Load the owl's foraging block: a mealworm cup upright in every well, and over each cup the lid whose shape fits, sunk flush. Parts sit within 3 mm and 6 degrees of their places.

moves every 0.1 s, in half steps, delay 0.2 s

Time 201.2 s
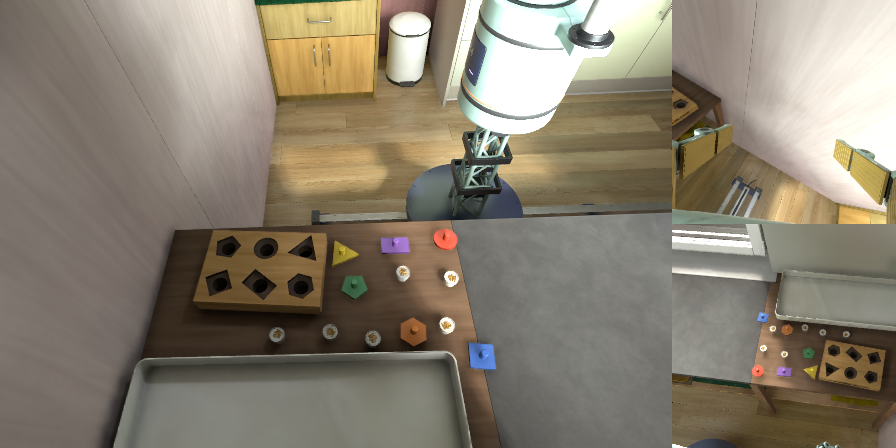C557 R447587469433575498468475591176e561421483

hold
B497500504
B489500513
B479500526
B468500539
B459501551
B451504560
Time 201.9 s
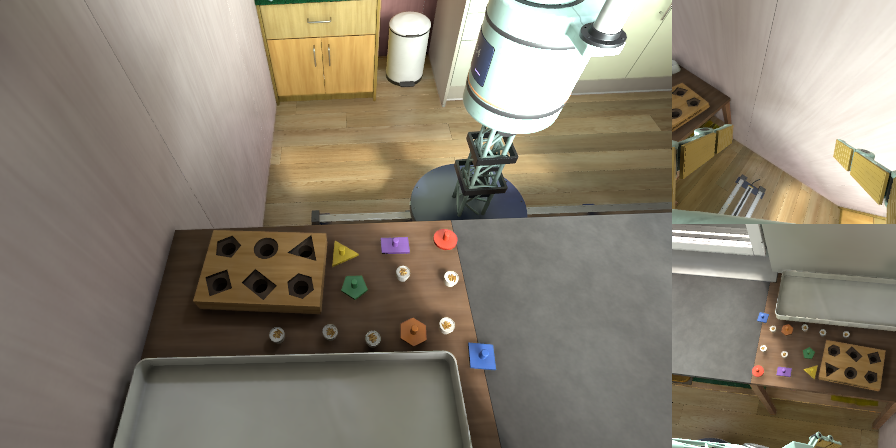C557 R454587460434575494463475589176e566421480

B444507567
B440509572
B439513575
B440517575
B443519573
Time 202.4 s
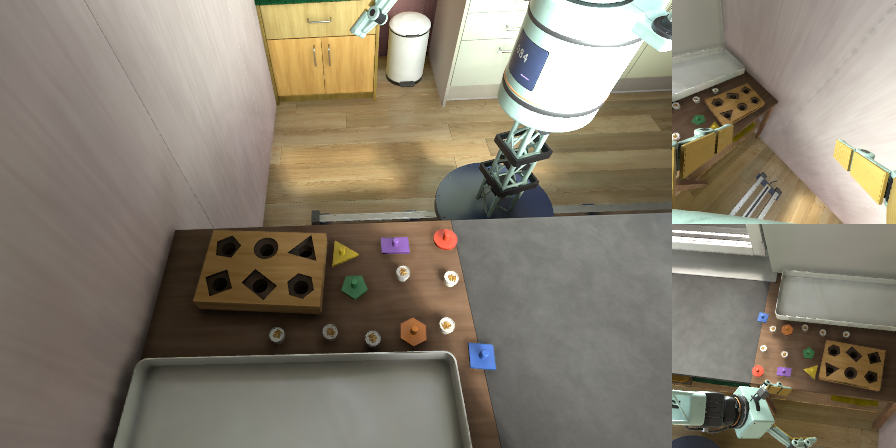C557 R497587419437575479443474578176e598421467

B448521568
B455521561
B463520552
B472517541
B481512529
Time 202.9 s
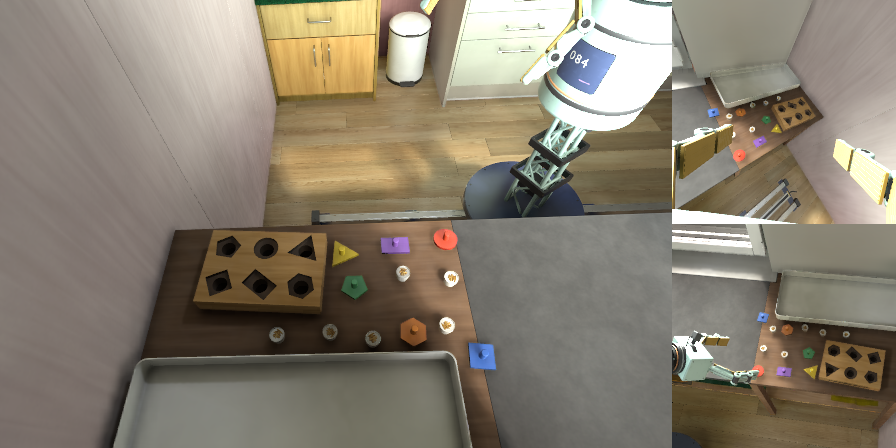C557 R553587380444575464425473561176e640421453

B490507516
hold
hold
hold
hold
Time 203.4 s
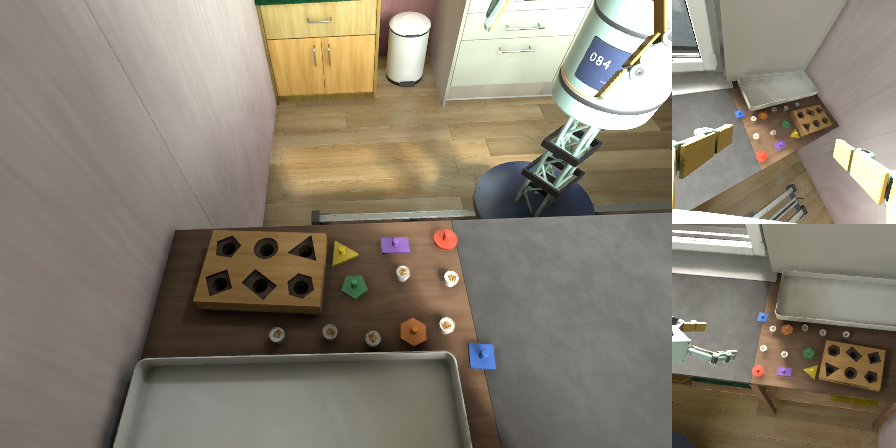C557 R570587371447574459421474555176e655421449

hold
hold
R483498483499504502460
R462494467496510502460
R443498449496516502460
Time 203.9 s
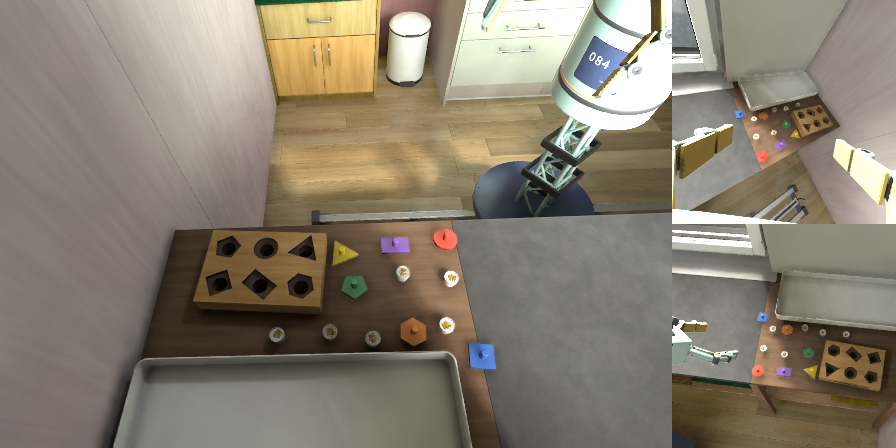C557 R569586370447574459421475555176e654421449

R431498439495520503460
R421500429492526507460
R418508427491530508460
R427534434491532508460
R439564446490532510460
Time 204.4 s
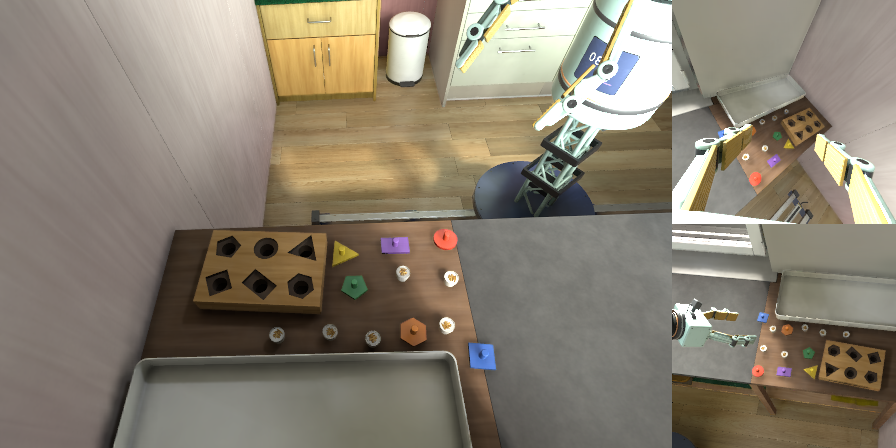C557 R552586355439571466433476570113e647427437

R454586458488534511460
R467596471488534511467
R479602481488534511500
R483606483490534510500
R488610486490536510500
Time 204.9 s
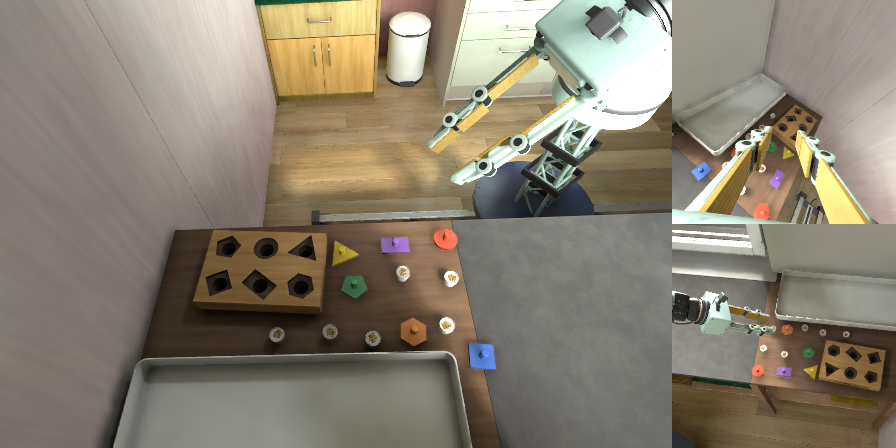C557 R538606343427565481459480589044e634445409

R490610490490536510500
R493612492490536510500
R495614493488536508500
R497614495489534507500
R497614495491532508500
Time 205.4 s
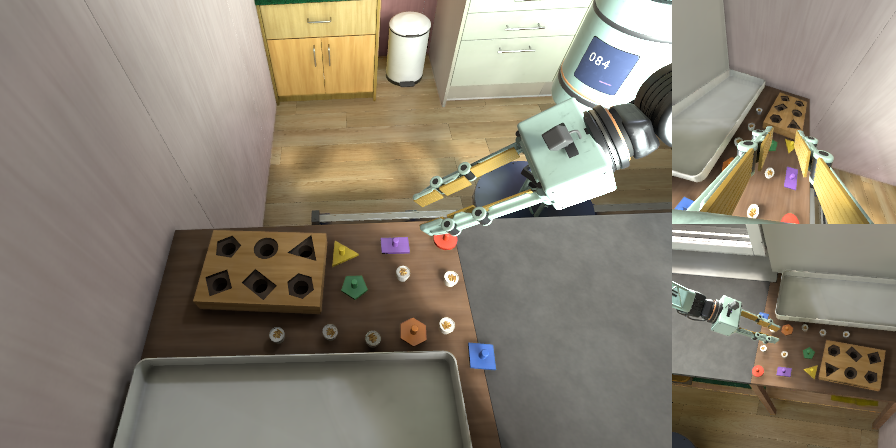C557 R535636339419559501493488599044e627474380

R498614496492528507500
R500614497492526507500
R500600500492522504500
R501584498493516502500
R500560500496510502500
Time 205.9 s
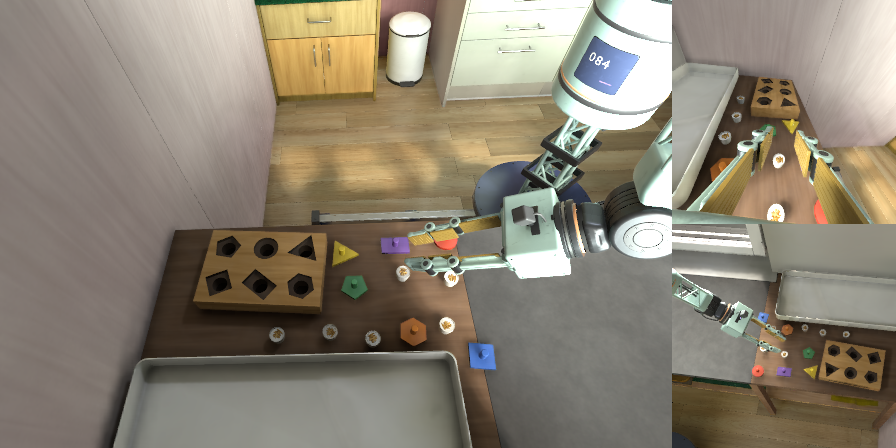C557 R534666338419555520522497597044e623506360

R500540500496504502500
R500520500497502500500
R500506500
hold
hold
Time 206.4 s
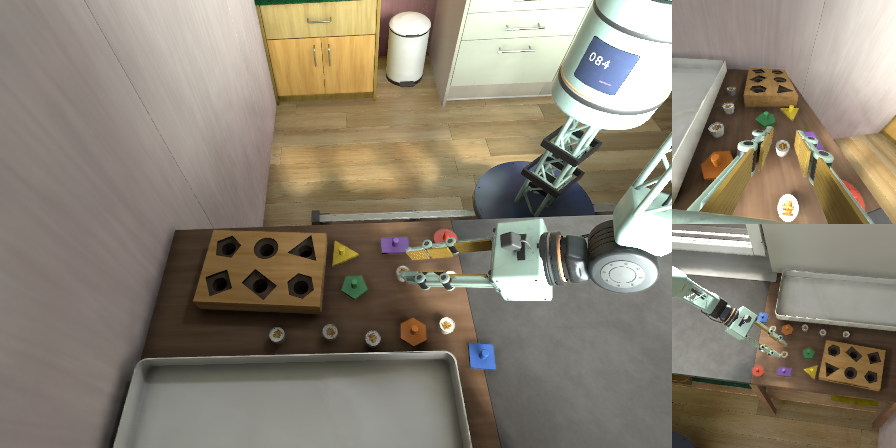C557 R534678338420554525530500595044e621522353

hold
hold
hold
R492516504
R484532507
R484532507
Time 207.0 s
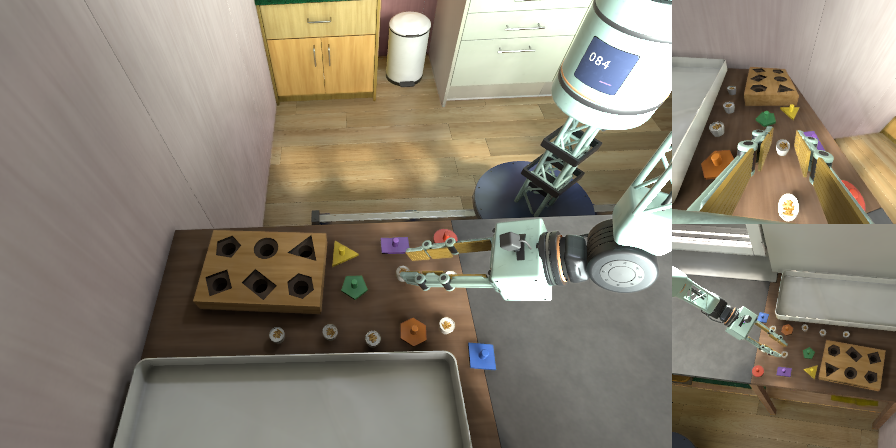C557 R534679338420554525530500596044e621522354

R489518504
hold
hold
hold
R500500500
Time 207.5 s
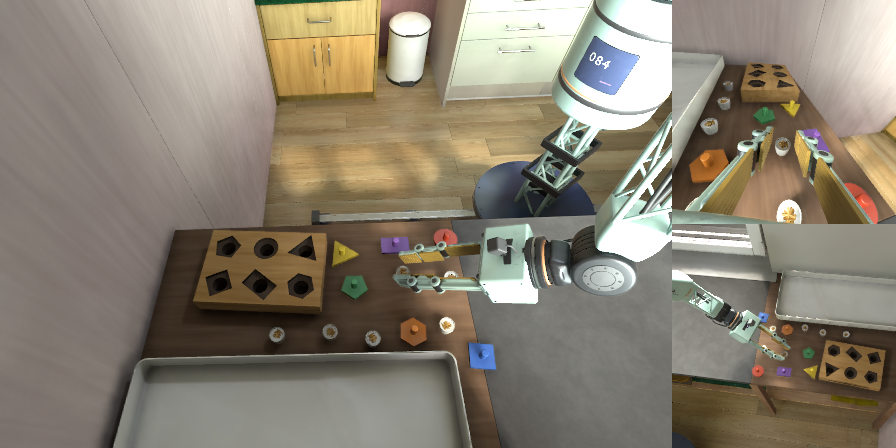C557 R531685339420554525530500595044e618527353

R500502500
R500502500
hold
hold
R499500502
hold
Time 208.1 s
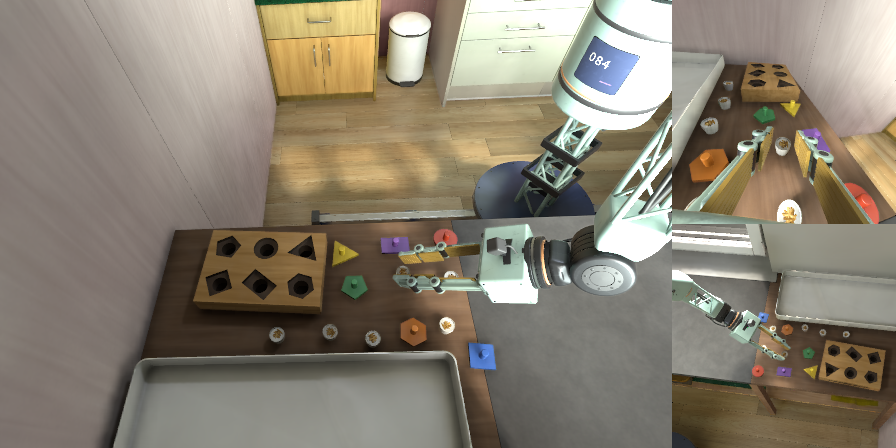C557 R531685339420554525530500596044e618528353

hold
R500500500500500500483
hold
hold
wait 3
R497488500
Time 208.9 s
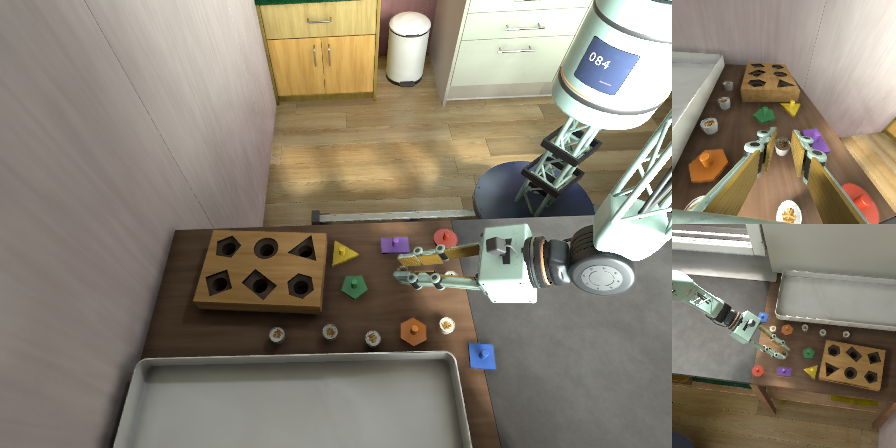C557 R531685339420554525530500596029e618528353

R493468502500498500500
R475452506500496500500
R449444513500492500500
R424454518501490498500
R407466523498486499500
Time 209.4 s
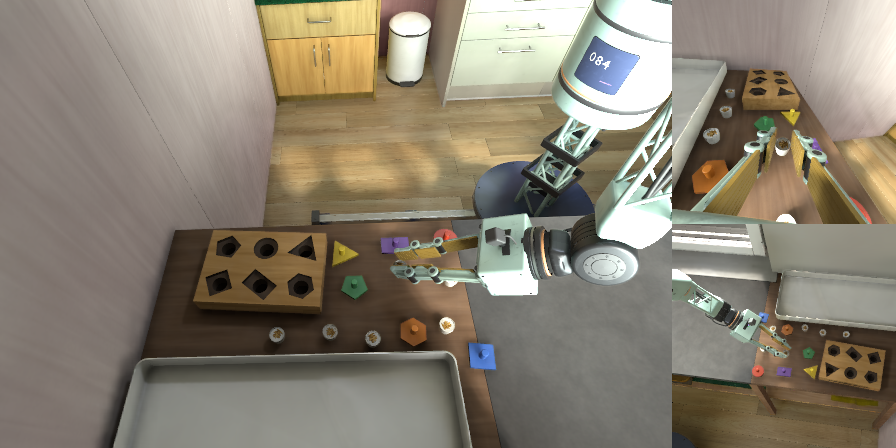C557 R527677340419554523527500596029e617522356

R400482525498484499500
R399492527499484502500
R399498524499484502500
R396502524499482502500
R403500525499484502500
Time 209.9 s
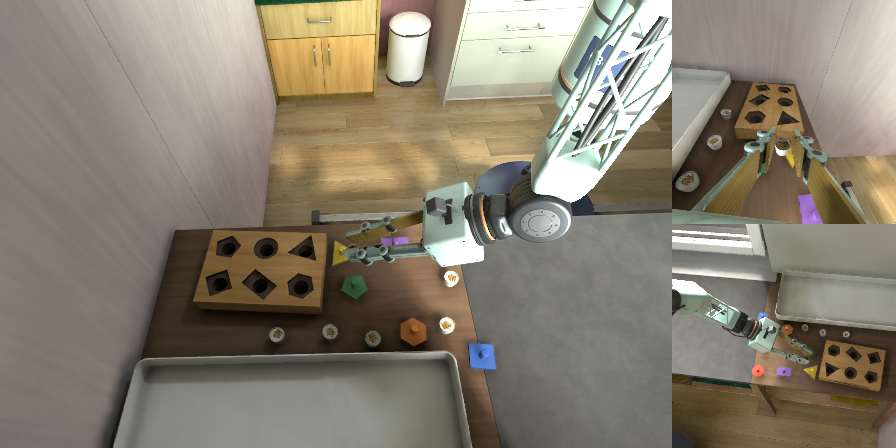C557 R501671347417555513515500599029e601515370

R418502522499488502500
R440502514499490502500
R460504509
R478504505499496502500
R490504502
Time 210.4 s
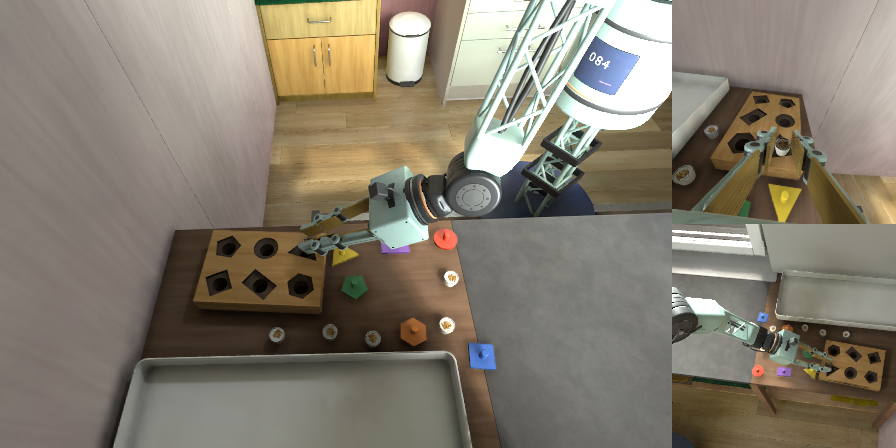C557 R479671352416555505505499600029e585517382

hold
hold
hold
hold
hold
hold
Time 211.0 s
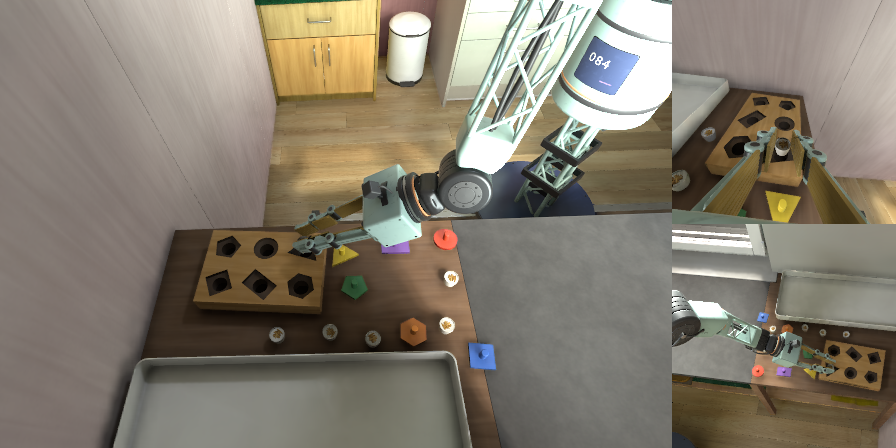C557 R477672352416554503504500600029e583518384

hold
hold
hold
R500498500
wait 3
R498518499
R498532499
R498532499
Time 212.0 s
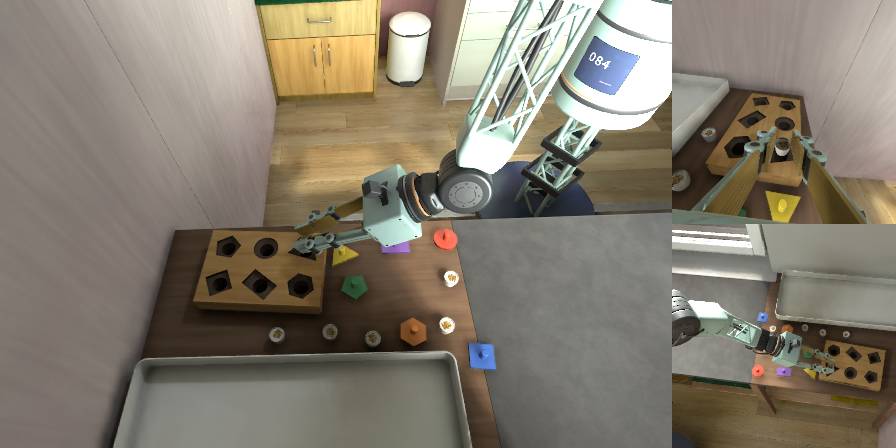C557 R477672352416554503504500600029e583518384

R501518498
R501508498
R500504500
hold
hold
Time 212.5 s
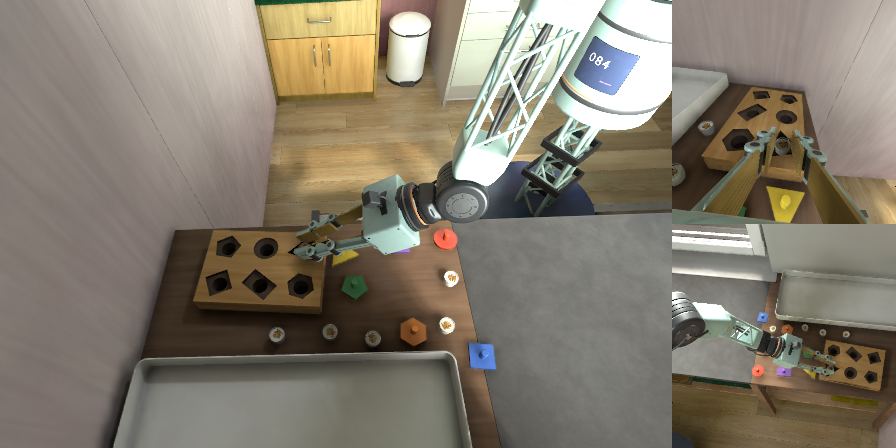C557 R477678352416554503504500600029e582523382

R500500500500500500515
hold
hold
hold
R500500497
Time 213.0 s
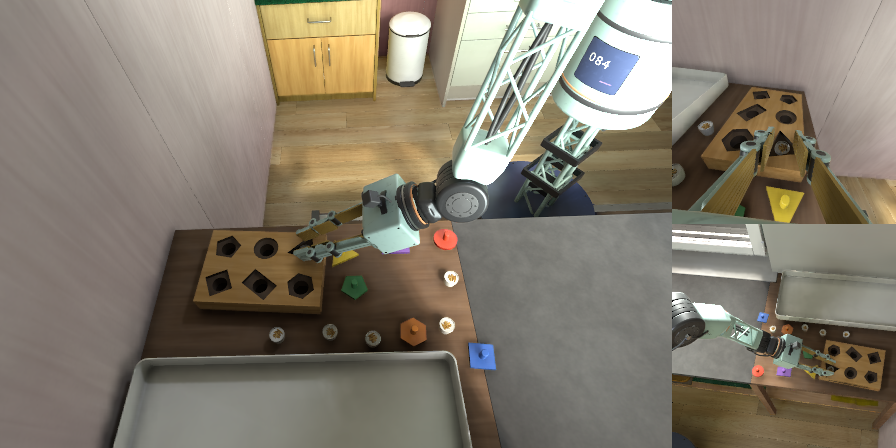C557 R477678352416554503504500600044e582523382

R507492482500498500500
R514484463500496500500
R525482440500494500500
R531490423500490500500
R536496411500488503500
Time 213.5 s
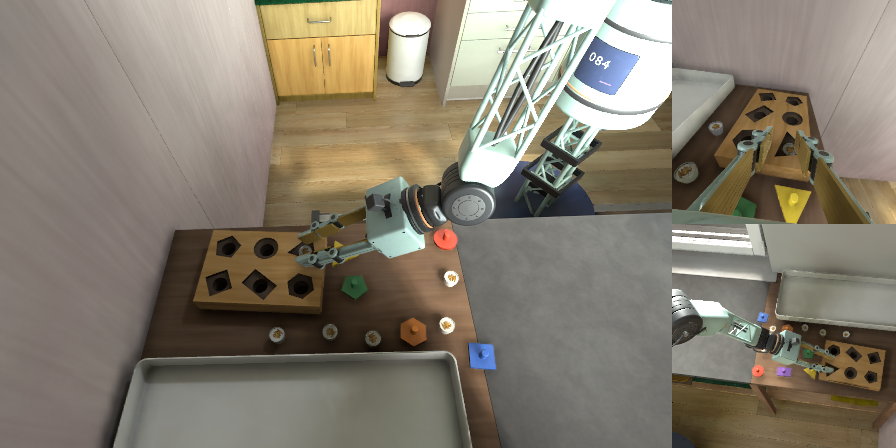C557 R479675347416554501502500600044e584522381

R537498406500486503500
R536502404499484502500
R537504406497484503500
R531508417497486503500
R527512432499488502500
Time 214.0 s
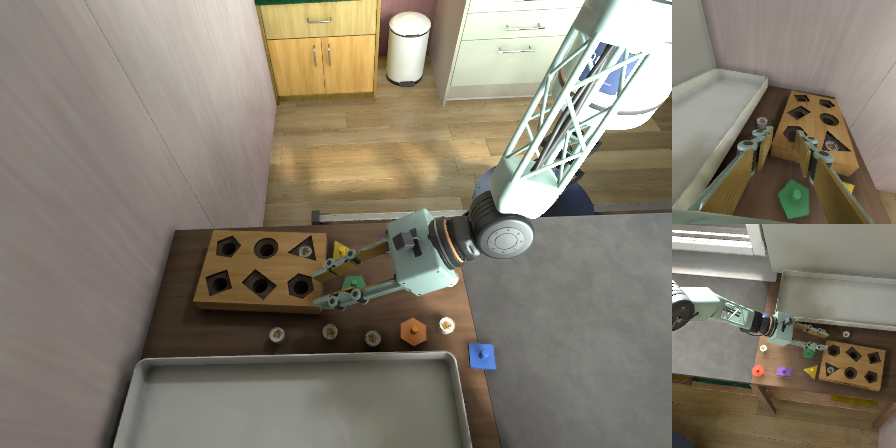C557 R489675322416553492490500600044e593524371

R517514457499492502500
R509516476499494502500
R503510490
R500502497
R500500500498498499500
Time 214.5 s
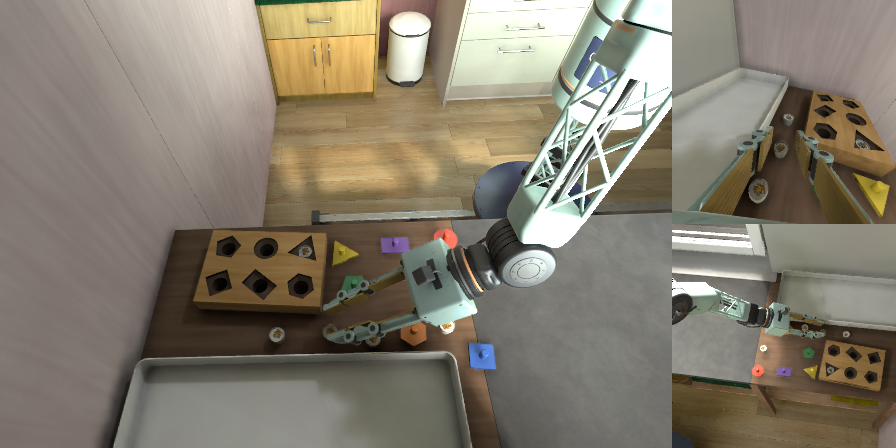C557 R495678309415551486484499599044e599530365

hold
R499500502
hold
hold
R491516498
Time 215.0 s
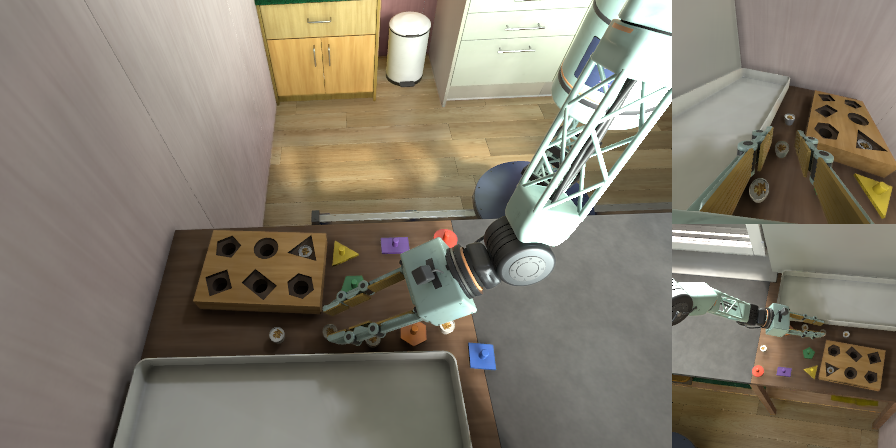C557 R495678309416552485483500599044e598530365

R484532497
R486534499
R492520501
R496506499
hold
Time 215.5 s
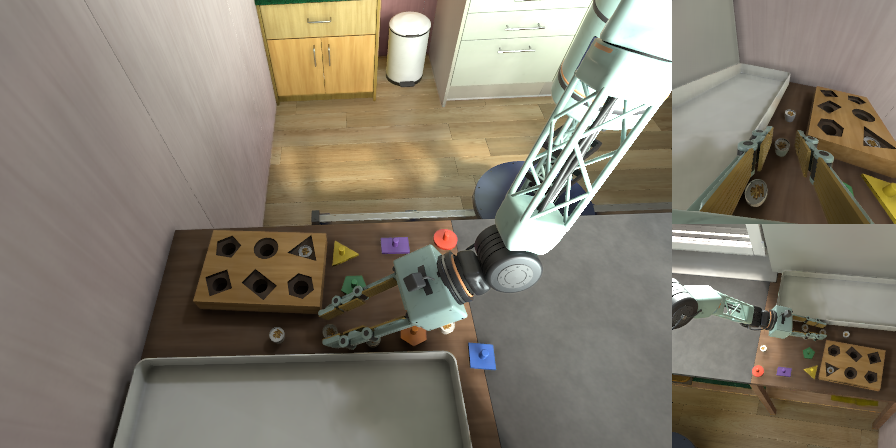C557 R492684309416552486483500599044e597535365

hold
hold
R500502500500500500482
hold
hold
hold
